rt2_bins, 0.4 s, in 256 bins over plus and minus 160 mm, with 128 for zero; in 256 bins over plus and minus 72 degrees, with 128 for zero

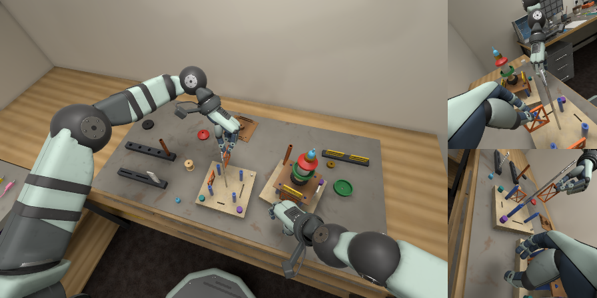R 390 -144 93, 0 0 -100, 71 71 0, 32, tips 13 17 105, 20 62 105, 5 62 105, -8 34 55. L 516 45 186, -42 -4 -91, -5 100 -2, 0, tips 12 -34 105, 14 -46 105, 6 -37 54, -9 -36 48. Base. Camera 219 -87 675, 50 23 -83, 32 -94 -7

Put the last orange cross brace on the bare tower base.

0 128 128 128 128 128 128 154 128 128 128 128 128 128 128 128 128 128 128 128 117 90 124 130 127 131 253 128 128 128 128 128 128 128 128 128 128 128 128 128 128 128
